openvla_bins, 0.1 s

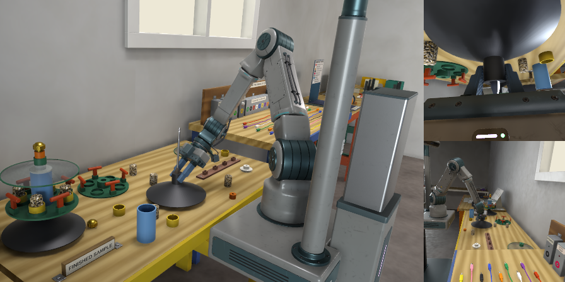R -120 124 1245, -59 77 -23, 63 27 -73, 35. Base. Camera 570, 7 -95 -29

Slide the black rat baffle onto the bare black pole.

128 128 128 128 128 128 116 128 128 128
